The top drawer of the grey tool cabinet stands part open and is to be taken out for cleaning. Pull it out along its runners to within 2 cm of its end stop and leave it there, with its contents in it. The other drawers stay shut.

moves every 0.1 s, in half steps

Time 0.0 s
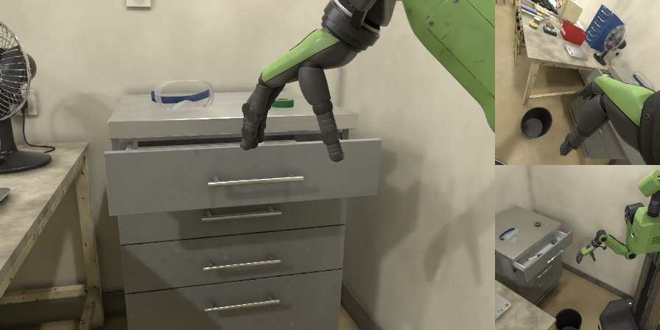C515 R514528375500600500416500554096t515488623i521606624m504606625r487607622e585523333

Rt500501500i500499500m500499500r500499500
R498502507501504501500t500509501i500491501m500491500r500491500
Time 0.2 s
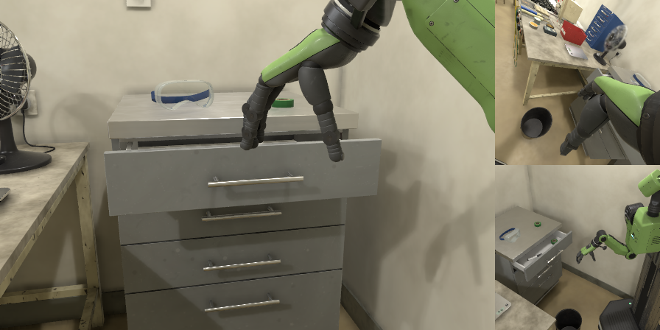C515 R514528375500600500416500554096t515489623i521604625m504606625r487606622e585523333

R495506521500510503500t500511501i500487501m500488500r500488500
R492512538500516506500t500508501i500488501m500488500r500488500
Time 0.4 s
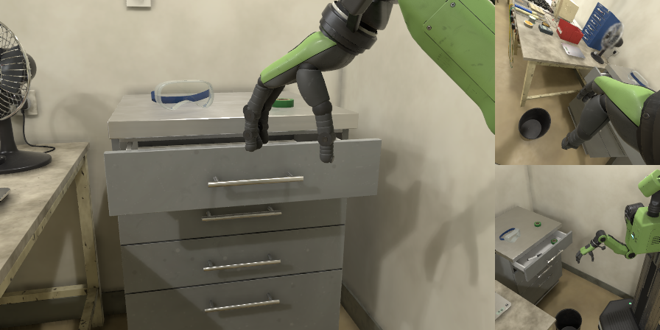C515 R513529378498600500419499558084t515497624i521595625m504597625r488597622e586523335

R490516553503522509500t500506500i500495500m500495500r500495500
R487522568503528511500t500503500i500501500m500501500r500496500
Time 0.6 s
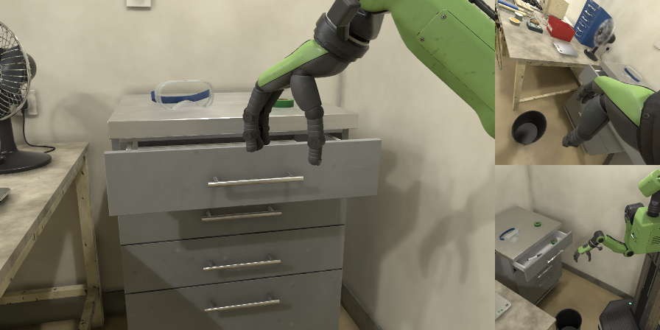C515 R512531384495600501424496565078t515500624i521592626m504593625r488593622e588523340

R485524580502532514500t500509501i500496500m500499500
R486528590501532516500t500502500i500499500m500497500
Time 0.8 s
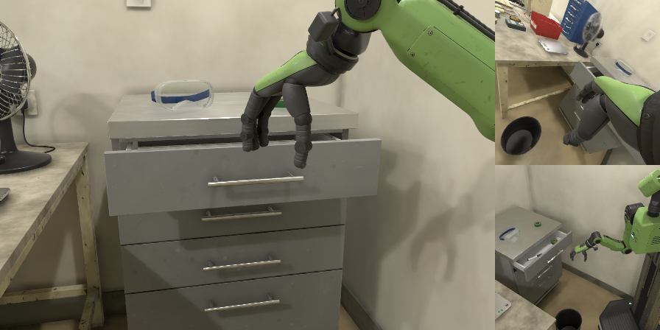C515 R510533390491600502431493572077t515502624i521592626m504595625r488592622e591522346

R486532596501530516500t500508500i500495500
R486536599501528516500t500498500i500501500
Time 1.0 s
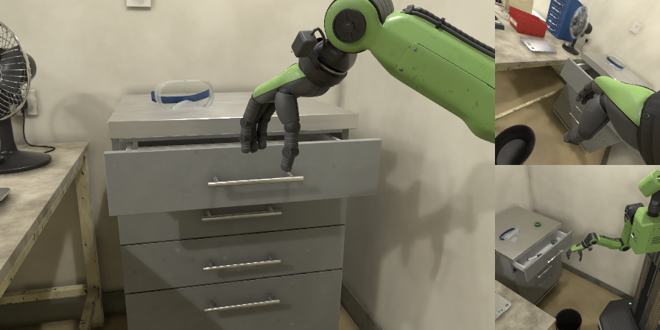C515 R508537403485599504442488581069t515506625i521589626m504591625r488591622e593521353

R486538599501526516500t500498500
R487538600502524514500
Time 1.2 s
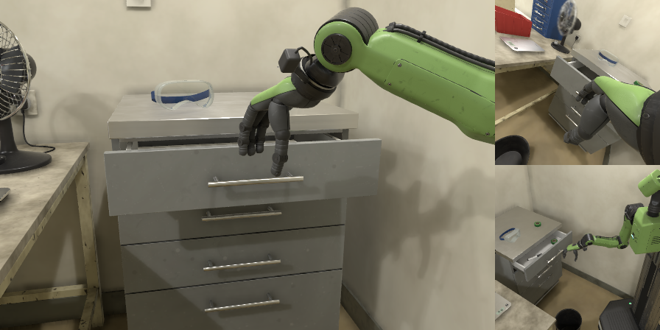C515 R506542413480598505450485586072t515504625i521590626m504591625r488591622e593519359

R487538600502520514500
R490536600503518511500
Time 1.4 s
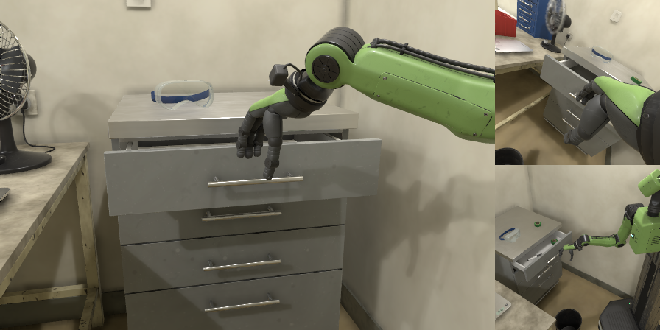C515 R504546424476597507457483589073t515503625i521591626m504591625r488591622e593518365

R491536602501518510500
R492534593501516510500
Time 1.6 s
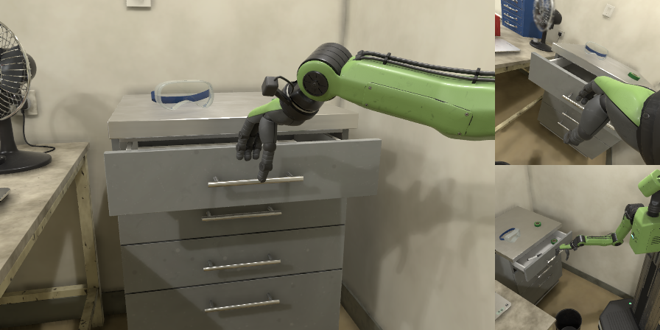C515 R503550434473596509464481591073t515503625i521591626m504591625r488591622e590516369

R496528581503512509500
R498518562503508506500
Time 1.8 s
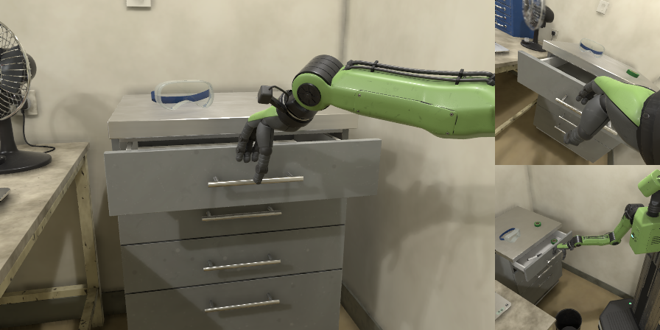C515 R502553442471595511468480593073t515503625i521591626m504591625r488591622e588515373

R502512545501506504500
R502506528
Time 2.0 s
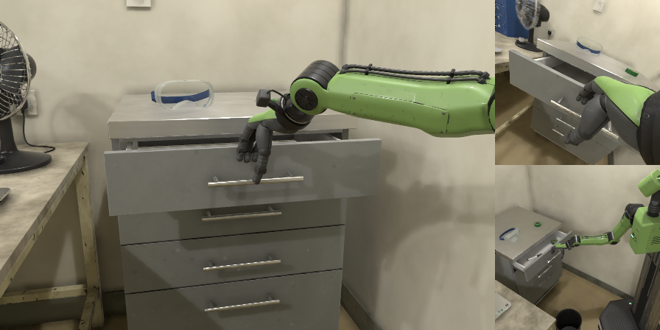C515 R502554446470595512470479593073t515503625i521591626m504591625r488591622e586514375

R501502513501502501500
hold
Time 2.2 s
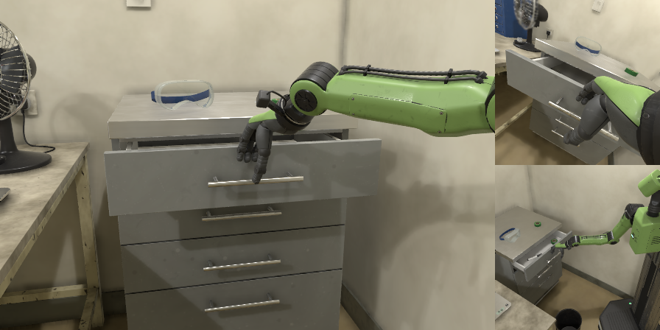C515 R502554447469594512471478593073t515503625i521591626m504591625r488591622e586514376

hold
R501502501
R501514507
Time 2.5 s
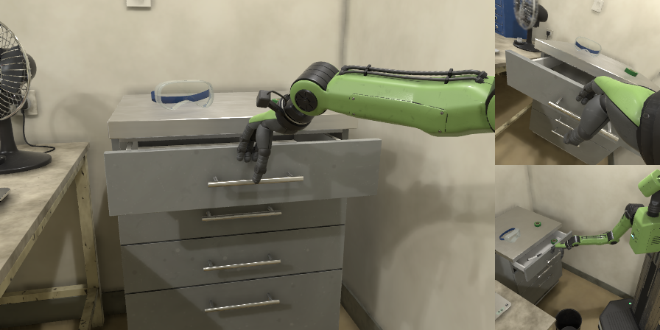C515 R502554447469594512471478593073t515503625i521591626m504591625r488591622e586514376

R501530513
R498540510499500501500
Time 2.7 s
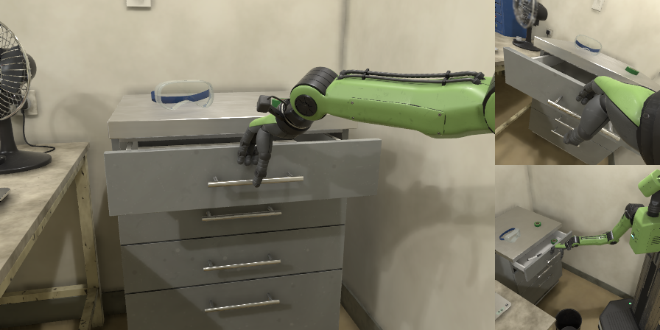C515 R502557449469594512471478593073t515503625i521591626m504591625r488591622e585514376

R498544504
R500544500497500500500
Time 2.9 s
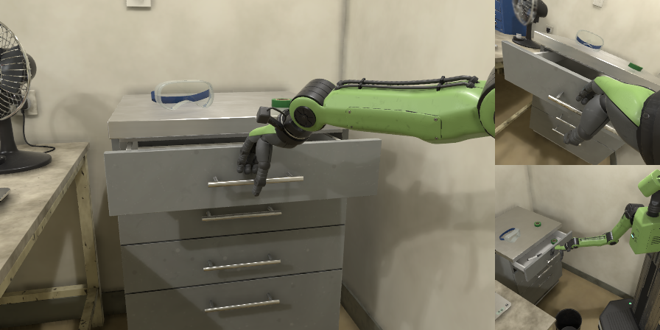C515 R502562449469594511471479593073t515503625i521591626m504591625r488591622e583514375

R501544499497500500500
R501534499500498503500
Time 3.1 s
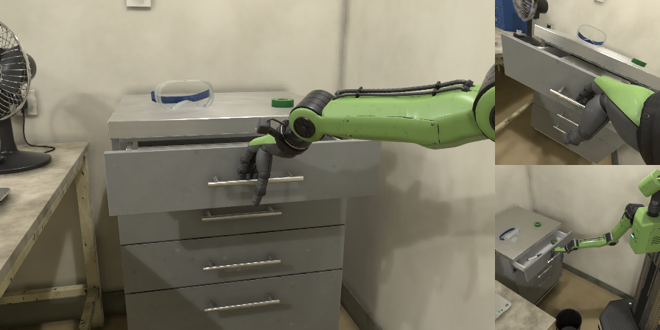C515 R502566449469594510471480593073t515503625i521591626m504591625r488591622e582514375

R504520496503496503500
R507508487503496503500
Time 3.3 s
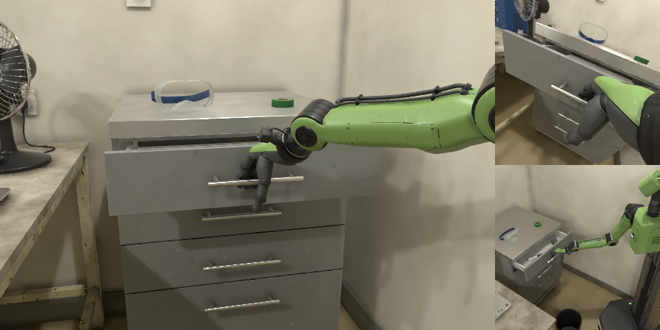C515 R502570448467594510469479593073t515503625i521591626m504591625r488591622e582515374

R509502475501494501500
R512500461501492501500
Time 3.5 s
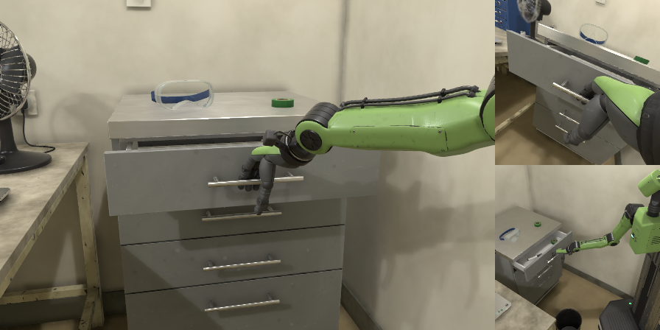C515 R503570446467594511468478592075t515503625i521595625m504591625r488591622e584515373

R516502447501490501500i500495501
R520500431501488501500i500491501
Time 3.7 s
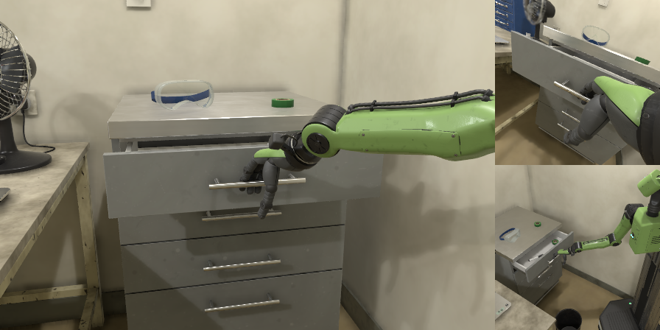C515 R504570443466594510466478591077t515503625i521598624m504591625r488591622e588516370

R525500419501486501500i500490501
R525500407500486503500i501489501
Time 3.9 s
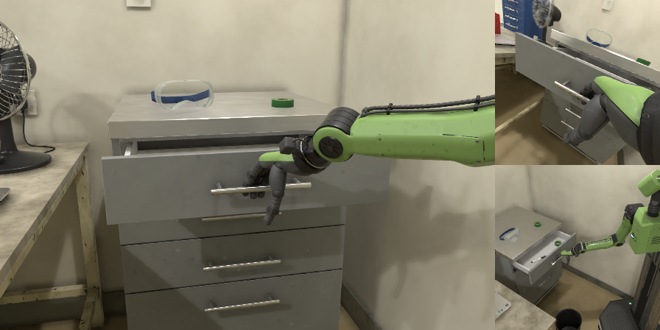C515 R507570433465593509461477589076t515503625i521596625m504591625r488591622e593517366

R527500400499486501500i501490501
R528500396497486503500i500490501
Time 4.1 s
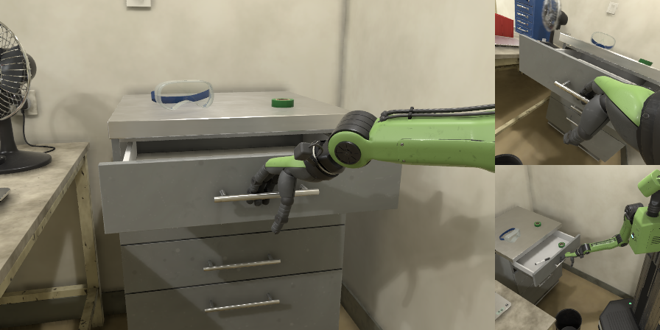C515 R510570424464593506457477587074t515503625i521593625m504591625r488591622e600518360

R528500396496488504500i500491501
R527498395493492504500
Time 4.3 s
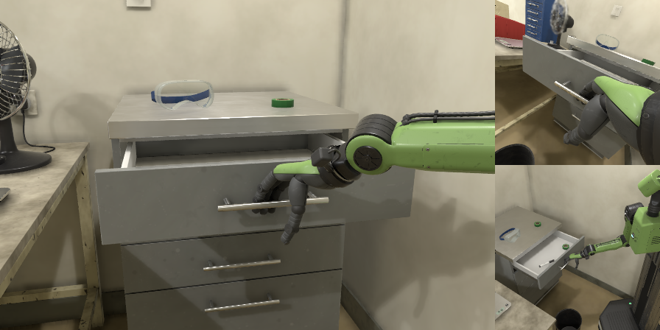C515 R512570413462593504453478585073t515503625i521591625m504591625r488591622e605518354

R527498395490494504500
R526498399490496504500
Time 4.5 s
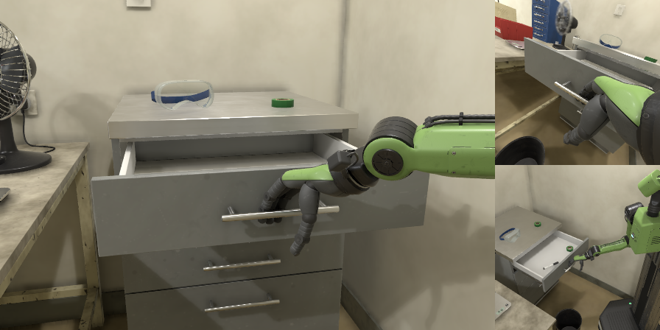C515 R515570402461592499451480585073t515503625i521590625m504591625r488591622e610517347

R522498407490498504500
R519496418489500505500
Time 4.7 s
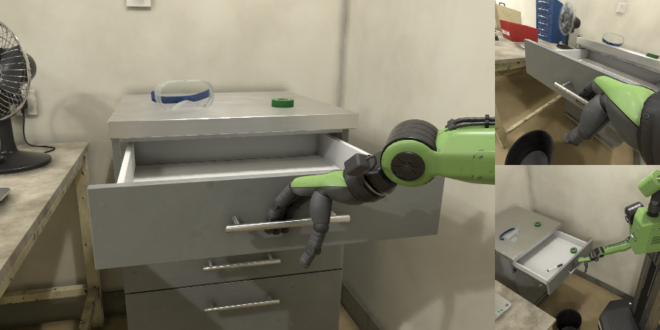C515 R517569393460592495451483585072t515503625i521589626m504591625r488591622e613517340

R518496428490502504500
R514496440491502503500i499495500
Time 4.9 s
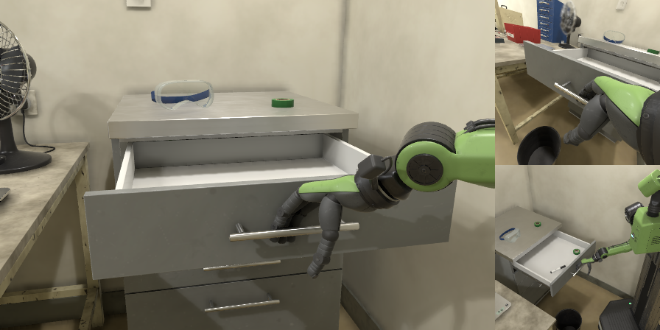C515 R519569385459591492451485586073t515503625i521590626m504591625r488591622e615516334

R513498449491502503500
R510498461494502503500
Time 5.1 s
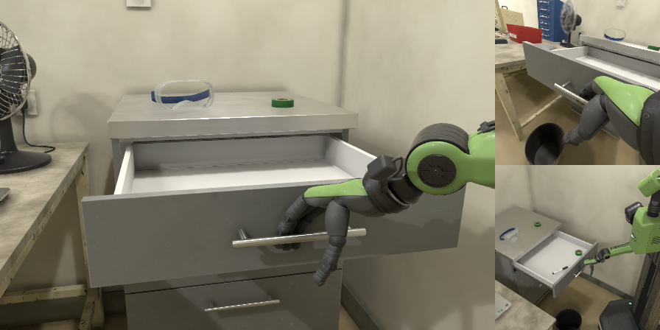C515 R520569380458590490452487587073t515503625i521590625m504590625r488591622e616515330

R507498469494502503500i500495500
R505498476
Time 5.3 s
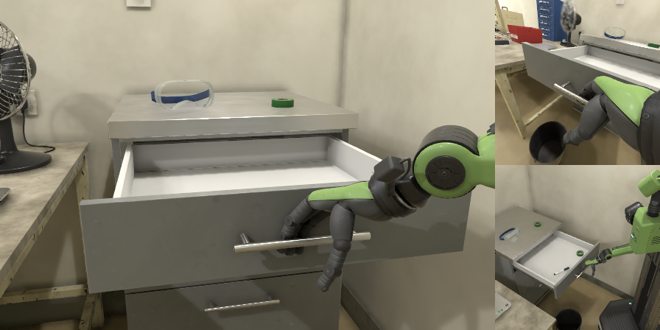C515 R520569377457590488453489587073t515503625i521590625m504590625r488591622e617515327

R506498480496502501500
R505498487
